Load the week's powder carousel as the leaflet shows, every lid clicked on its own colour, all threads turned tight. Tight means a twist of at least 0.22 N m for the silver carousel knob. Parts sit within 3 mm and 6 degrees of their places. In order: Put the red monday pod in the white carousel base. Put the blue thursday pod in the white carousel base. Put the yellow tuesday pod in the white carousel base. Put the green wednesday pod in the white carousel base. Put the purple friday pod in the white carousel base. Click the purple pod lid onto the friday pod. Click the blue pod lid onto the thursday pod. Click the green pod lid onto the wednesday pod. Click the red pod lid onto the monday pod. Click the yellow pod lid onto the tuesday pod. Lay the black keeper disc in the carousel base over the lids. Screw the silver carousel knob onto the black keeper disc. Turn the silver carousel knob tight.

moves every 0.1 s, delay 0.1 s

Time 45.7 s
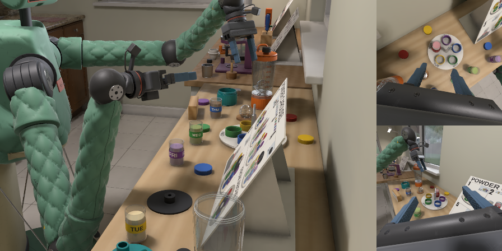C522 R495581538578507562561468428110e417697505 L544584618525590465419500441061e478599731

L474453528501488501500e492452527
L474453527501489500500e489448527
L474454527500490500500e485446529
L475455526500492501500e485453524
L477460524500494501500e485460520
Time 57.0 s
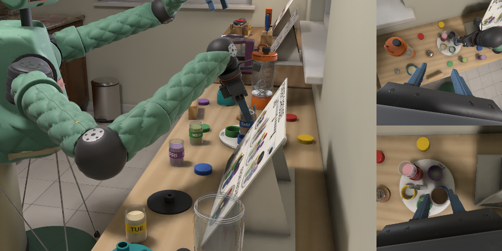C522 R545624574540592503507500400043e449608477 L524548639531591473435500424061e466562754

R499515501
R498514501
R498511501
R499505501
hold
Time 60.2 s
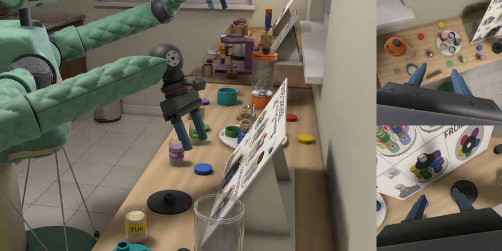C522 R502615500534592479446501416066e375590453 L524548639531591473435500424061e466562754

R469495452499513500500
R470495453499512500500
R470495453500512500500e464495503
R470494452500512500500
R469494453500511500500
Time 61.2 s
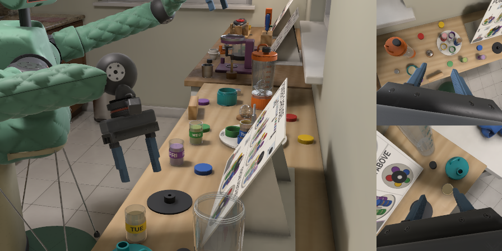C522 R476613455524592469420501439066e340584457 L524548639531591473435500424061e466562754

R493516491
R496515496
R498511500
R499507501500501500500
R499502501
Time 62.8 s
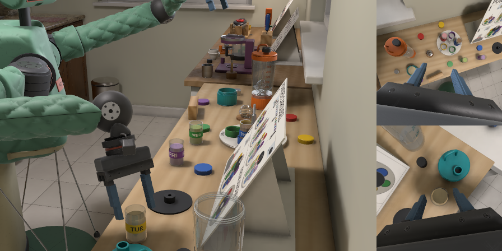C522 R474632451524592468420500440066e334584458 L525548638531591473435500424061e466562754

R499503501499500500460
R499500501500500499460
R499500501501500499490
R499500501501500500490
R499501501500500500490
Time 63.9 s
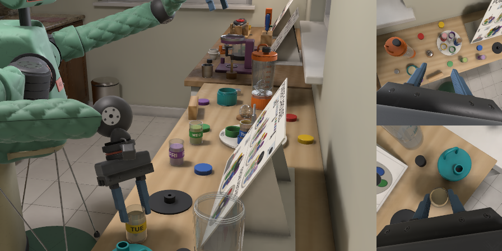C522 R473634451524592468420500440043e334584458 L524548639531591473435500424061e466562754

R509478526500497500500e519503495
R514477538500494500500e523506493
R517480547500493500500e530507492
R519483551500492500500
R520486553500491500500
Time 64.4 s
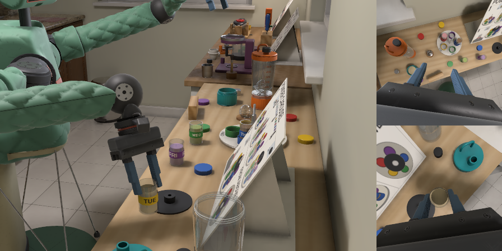C522 R480625468526592470425500434043e341586456 L524548639531591473435500424061e466562754

R520487554500490500500
R520488553500490500500e543508493
R520487554500489500500e547510494
R520487554500489500500e548509495
R520488554500489500500e549508496
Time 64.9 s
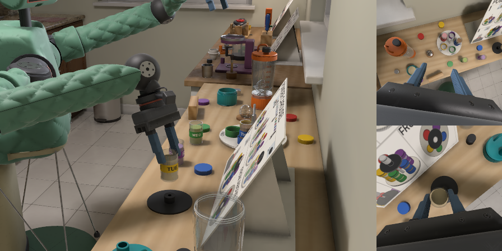C522 R490619495531592474438499422043e360588453 L525548638531591473435500424061e466562754

R521488555501488499500e553510499
R521489553501488499500
R522489554500488500500
R522490553500488500500
R523491554500488500500
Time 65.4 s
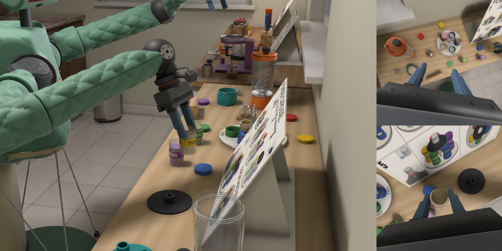C522 R501614522536592482455500411043e385593453 L525548639531591473435500424061e466562754

R523492553500488500500
R524493552500488500500
R524493552500488499500
R525494552500488499500e560510521
R525495552500488500500e557508523 Le502501496
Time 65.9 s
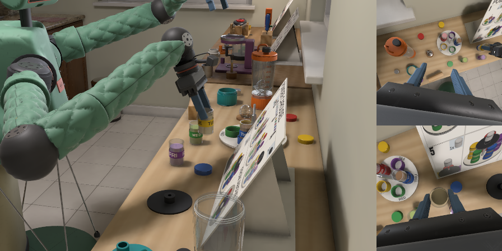C522 R515611552539592490477499403043e422600462 L525548639531591473435500424061e466562754

R526496551500489500500
R528498551500489499500
R530499551500489499500
R530501550500490500500
R530503548500491500500
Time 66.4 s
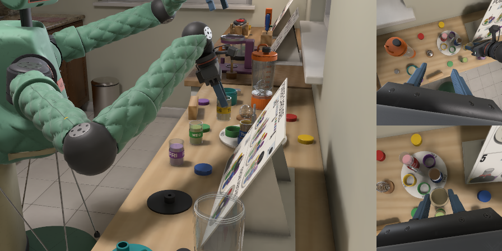C522 R529611576540592497495499400043e444603474 L525548639531591473435500424061e466562754

R531505547500491499500
R533507546500491499500
R533508543500493499500e538508535
R529509537501496499500e530506529
R522509528
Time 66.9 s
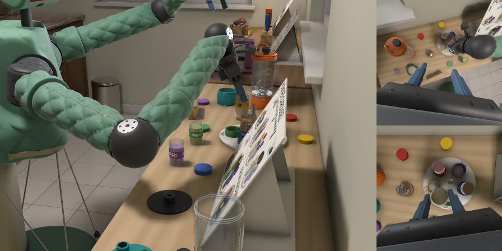C522 R545615599540592503509499400043e466607492 L525548639531591473435500424061e466561754

R512511516
R503511505
R499509500500500500500
R498505500
R499503501
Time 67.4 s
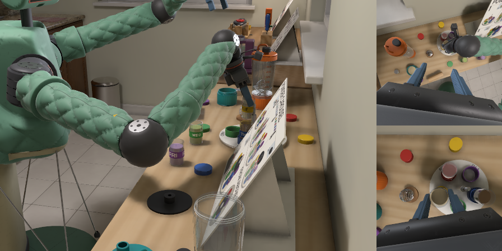C522 R550621604540592504510500400043e471609497 L524548638531591473435500424061e466561754

hold
R499499501
hold
hold
R499503500
R499508500
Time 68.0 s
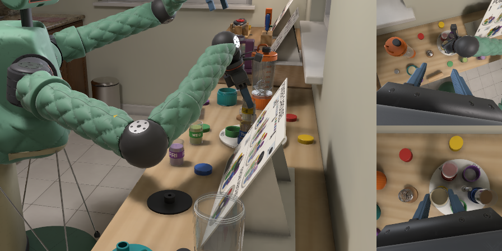C522 R550623604540592504509500400043e471610497 L524548639531591473435500424061e466561754

R499513500
R499514500
R499514500
R499511501
R499505501500499499500
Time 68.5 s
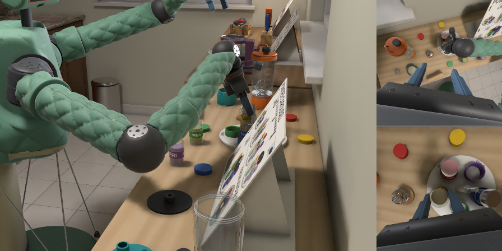C522 R550630604540592504509500400043e469612496 L525548639531591473435500424061e466561754

hold
hold
hold
R499499501499500500515
hold
hold
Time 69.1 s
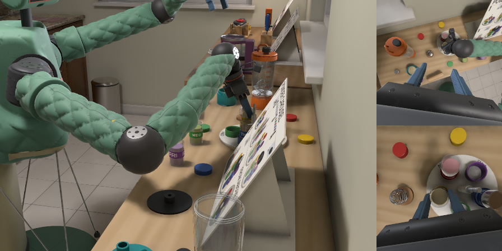C522 R550631604541591504510499401043e469613496 L524548639531591473435500424061e466561754

R499498500
hold
hold
hold
R498489501
R497480501
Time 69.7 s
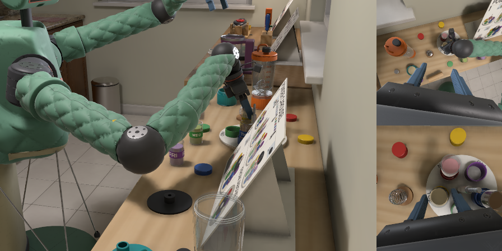C522 R550631604540591503510499401058e469613496 L524548639531591473435500424061e466561754

R493473498
R487473494500500500508
R476480488
R467487484500499501500
R465492483500493502500
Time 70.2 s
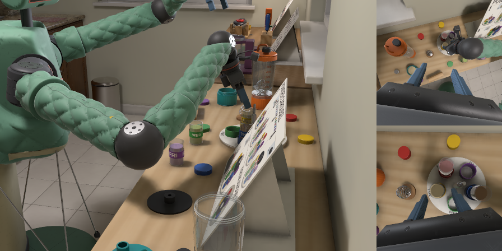C522 R543620600540591503510499401066e465609491 L524548639531591473435500424061e466561754

R468495486499486503500
R472498489499482504500e479497482
R474498491499482505500e481497484
R474496489499482505500e481498485
R471496487499483505500e479499484
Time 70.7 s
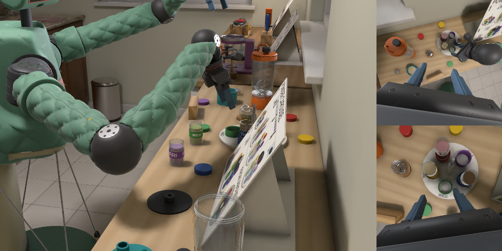C522 R530619594534593511532499405066e456607483 L524548639531591473435500424061e466562754

R464496483499488503500e472496480
R457496479499494502500
R457496479500498501500
R463499482
R475504488
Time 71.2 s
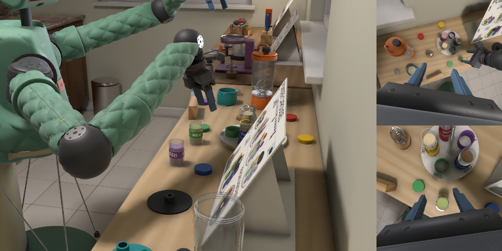C522 R512618584528595515549500413066e440604471 L524548638531591473435500424061e466561754

R487508495
R495508499
R498506500
hold
R498500501
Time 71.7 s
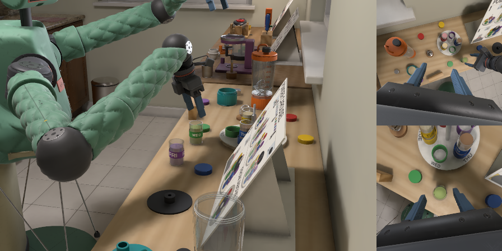C522 R506621580527595515549500413066e432603467 L525549639531591473435500424061e466562754

R498499501
hold
hold
hold
hold
R499508501
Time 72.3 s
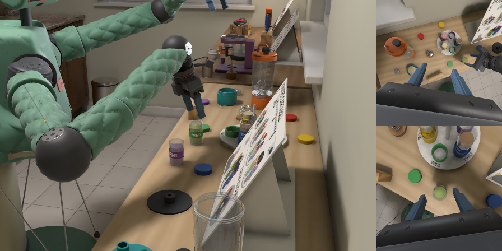C522 R505622580527595515549500413066e431603467 L525548639531591473435500424061e466561754

R499517502
R500523502
R500521501
R499517501
R499512501500500500460
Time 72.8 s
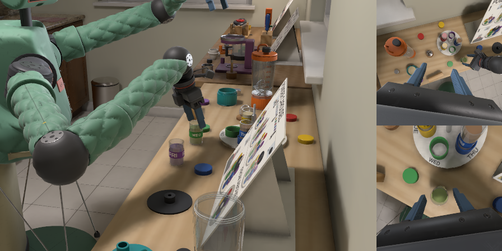C522 R506631581527595515549500413066e430605466 L525548638531591473435500424061e466561754

R499506501500500500460
R499503501500500500460
R498500501500500500460
R498500501500500500490
R499500501500500500490
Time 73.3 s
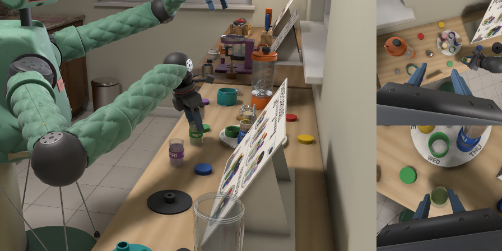C522 R506634581527595515549500413043e429605466 L524548639531591473435500424061e466561754

R499500501500500500490
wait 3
R502491502
R507482503
R520472507500504500500
R532468511500508500500e540501522
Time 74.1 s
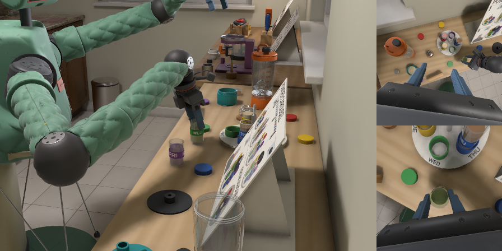C522 R507631581527595515549500413043e431605467 L525548638531591473435500424061e466562754

R541468514499511500500
R545470515499512499500
R544477515500510499500
R539484513500507499500
R529495510500504499500
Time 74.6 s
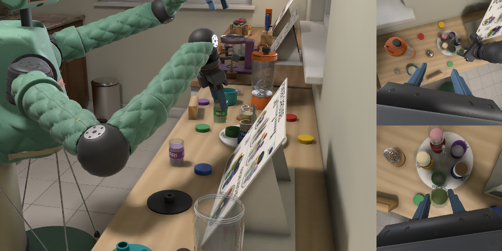C522 R530617588529595510532500405043e455606482 L525548639531591473435500424061e466561754

R519505507
R508511503
R501512501
R498508500
R498505501
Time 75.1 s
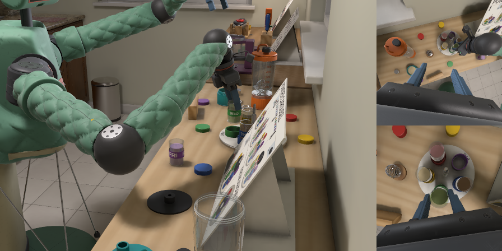C522 R537621591530595509530500405043e458608484 L524548638531591473435500424061e466561754

R499502501
hold
hold
hold
R499503501
R499509501
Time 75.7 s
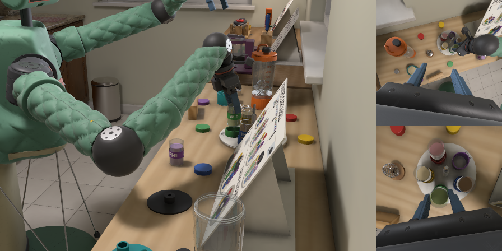C522 R537622591530595509530500405043e457609484 L525548639531591473435500424061e466561754

R499514500
R499515500
R499513501e500504501
R499511501e500503500
R499506501
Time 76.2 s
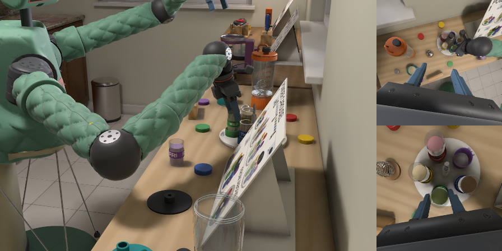C522 R537629591530595509530500405043e456611483 L524548638531591473435500424061e466561754

hold
hold
hold
R499499501500500500515
hold
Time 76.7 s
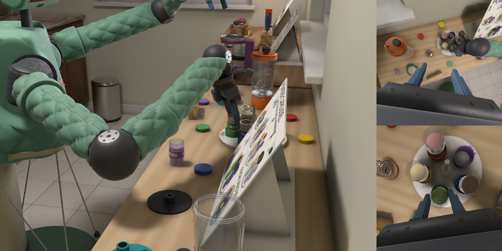C522 R537631591530595509530500405048e456611483 L524548639531591473435500424061e466562754

hold
hold
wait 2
R498490500
R497481499
R493471494500499500500
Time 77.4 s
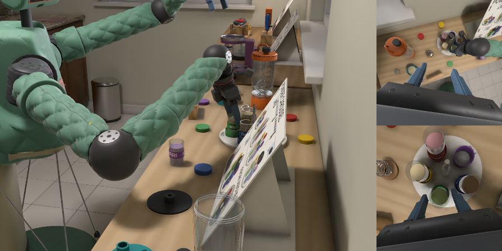C522 R537629590530595509530500405058e456610483 L525548639531591473435500424061e466562754

R487468489500498500508
R479471480500497500500
R472480473500497500500
R466489467500496500500
R463495464500496500500
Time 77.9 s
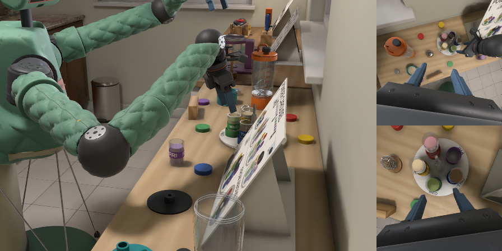C522 R529618583529595511533500406066e448606477 L524548638531591473435500424061e466562754

R462498462500495500500
R462498464500495500500
R461499463500495500500
R462498463500495500500
R463498463500495500500
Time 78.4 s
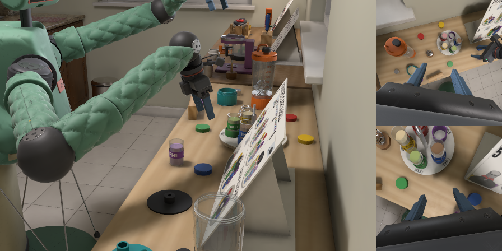C522 R511617563529595513541500409066e420601462 L524548639531591473435500424061e466562754

R463499464500496500500
R467501468
R472503472500499500500
R481506482
R490508492
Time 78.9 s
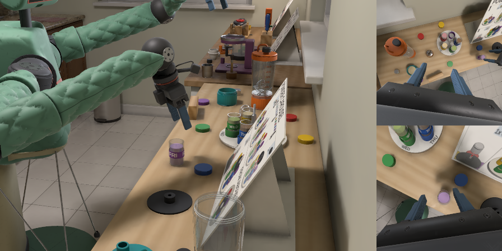C522 R493618544529595515546500411066e385591453 L524548639531591473435500424061e466562754

R496507498
R498505500
R498502500
R498501501
hold
